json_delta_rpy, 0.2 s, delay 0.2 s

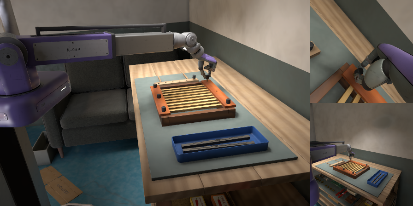R 717 513 94, 2 1 -100, 86 51 2, 0, tips 15 36 121, 16 62 122, 7 32 70, -8 29 64, -17 31 57. Base. Camera 663 -749 521, -16 90 -41, 99 14 -7

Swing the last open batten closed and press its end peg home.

{"arm": {"thumb": {"thumb_x": 1.9, "thumb_y": 7.3, "thumb_z": -4.5}, "index": {"index_x": 2.6, "index_y": -8.2, "index_z": -4.5}}}
